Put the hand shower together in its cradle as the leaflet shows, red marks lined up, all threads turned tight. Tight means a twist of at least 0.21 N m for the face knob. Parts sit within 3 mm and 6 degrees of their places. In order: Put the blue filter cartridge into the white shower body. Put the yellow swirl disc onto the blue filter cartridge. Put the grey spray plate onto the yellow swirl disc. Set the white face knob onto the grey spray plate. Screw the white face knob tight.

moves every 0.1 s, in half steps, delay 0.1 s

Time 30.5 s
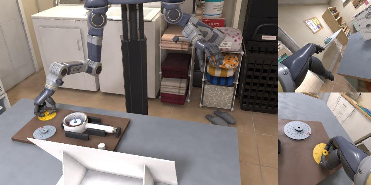C530 R379678507511598483415500448010t518528607i518563609m506543574r490540566l479539560e424655598 L573620510517582445475557578096t515512623i521394624m504394625r487393622l472396602e608620613

R500498502t500505497i501494496m500500497l501500497
R500488502m500500497e488498503
R500476502t500505498i501493497m500500497r500500497l501501497
R498464502i501493498m500500497
R498452502498498500500m500500497r500500497l501500498
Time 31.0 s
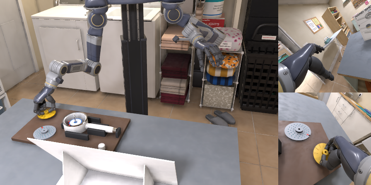C530 R379675507511598483415500448008t518530606i518563608m506543570r490540562l479540556e422655598 L573620510517582445475557578096t515512623i521394624m504394625r487393622l472396602e608620613

R500438502500492500500m500500497r500501497l500500498
R504428498500486500500
R517426487500484500500m500500497r500501497l500500498e441478479
R537432476500484500500e443474473
R558456465500484500500m500500497r500501498l500501498e461480468
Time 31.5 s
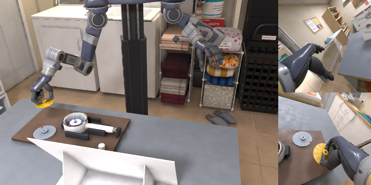C530 R382657505512598483420499439008t518530606i518563608m506543566r490541558l478540553e411651595 L573620510517582445475557578096t515512623i521394624m504394625r487393622l472396602e608620613

R572480457500484498500
R580494450500484498500
R580498450500484500500i501492496m500501499r500501499l500501499
R578500452500484500500
R578498452498484500500
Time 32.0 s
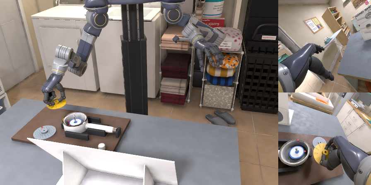C530 R402653492515598486431500428008t518530606i518563608m506544563r490542556l478541551e405647585 L573620510517582445475557578096t515512623i521394624m504394625r487393622l472396602e608620613

R578498450498484500500e492482454
R576500453500484500500
R560510465500482498500
R539516478498484498500
R518512489
